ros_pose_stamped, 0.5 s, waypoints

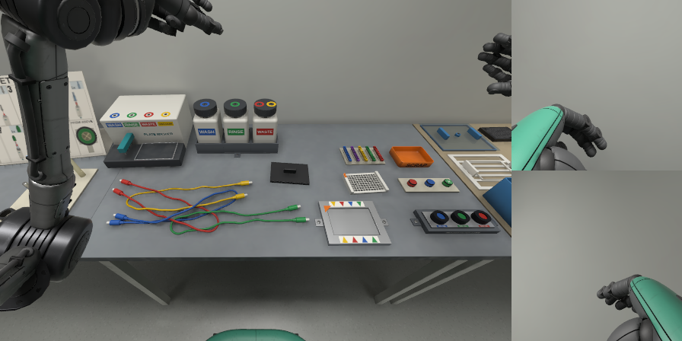R 464 -387 437, 44 89 8, 85 -44 29, 96, tips 15 -12 123, 21 106 124, 4 106 125, -13 107 122, -28 104 102. L 505 76 489, 56 -66 -50, -83 -48 -29, 32, tips 15 -23 124, 24 -69 125, 6 -70 125, -10 -40 66, -21 -39 59. Base. Head 0 43. Camera 109 0 566, 68 0 -73, 0 -100 0
right_pose: {position: {x: 0.4637, y: -0.3865, z: 0.4366}, orientation: {x: -0.518, y: -0.439, z: -0.674, w: 0.291}}
right_gripper: {position: 0.0960}
right_thumb: {thumb_x: 0.0150, thumb_y: -0.0121, thumb_z: 0.1231}
right_index: {index_x: 0.0211, index_y: 0.1056, index_z: 0.1242}
right_middle: {middle_x: 0.0040, middle_y: 0.1063, middle_z: 0.1253}
right_ring: {ring_x: -0.0125, ring_y: 0.1067, ring_z: 0.1216}
right_little: {little_x: -0.0281, little_y: 0.1044, little_z: 0.1022}
left_pose: {position: {x: 0.5050, y: 0.0755, z: 0.4891}, orientation: {x: 0.712, y: -0.491, z: 0.485, w: 0.131}}
left_gripper: {position: 0.0317}
left_thumb: {thumb_x: 0.0152, thumb_y: -0.0228, thumb_z: 0.1245}
left_index: {index_x: 0.0239, index_y: -0.0692, index_z: 0.1254}
left_middle: {middle_x: 0.0058, middle_y: -0.0696, middle_z: 0.1254}
left_ring: {ring_x: -0.0100, ring_y: -0.0401, ring_z: 0.0660}
left_little: {little_x: -0.0211, little_y: -0.0393, little_z: 0.0594}
base: {forward: 0.0000, left: 0.0000, turn_left: 0.000}
head: {pan: 0.001, tilt: 0.756}

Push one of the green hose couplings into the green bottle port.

right_pose: {position: {x: 0.4691, y: -0.4533, z: 0.3649}, orientation: {x: -0.532, y: -0.421, z: -0.683, w: 0.271}}
right_thumb: {thumb_x: 0.0149, thumb_y: -0.0120, thumb_z: 0.1231}
left_pose: {position: {x: 0.4941, y: 0.0176, z: 0.3607}, orientation: {x: 0.752, y: -0.543, z: 0.358, w: 0.108}}
left_gripper: {position: 0.0296}
left_thumb: {thumb_x: 0.0142, thumb_y: -0.0246, thumb_z: 0.1243}
left_index: {index_x: 0.0236, index_y: -0.0692, index_z: 0.1251}
left_middle: {middle_x: 0.0068, middle_y: -0.0686, middle_z: 0.1254}
left_ring: {ring_x: -0.0100, ring_y: -0.0402, ring_z: 0.0659}
left_little: {little_x: -0.0208, little_y: -0.0393, little_z: 0.0592}
base: {forward: 0.0000, left: -0.0001, turn_left: 0.000}
